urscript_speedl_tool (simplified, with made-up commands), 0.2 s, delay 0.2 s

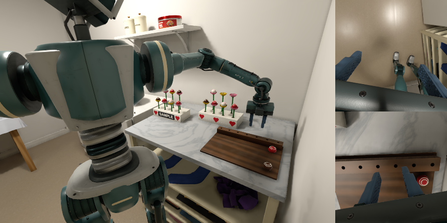R 426 397 707, 5 99 11, 88 1 -48, 41. L -699 239 779, 0 100 0, 92 0 38, 110. Base. Camera 508, -3 38 92, 100 8 0

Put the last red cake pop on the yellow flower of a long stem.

right: speedl(in_tool([-0.123, 0.122, 0.045, 0.01, 0.00, -0.07]), a=5)
right: rq_move(160)
left: speedl(in_tool([0.000, 0.000, 0.000, 0.00, 0.00, 0.00]), a=5)
left: rq_move(0)
set_base([0.000, 0.000, 0.00])
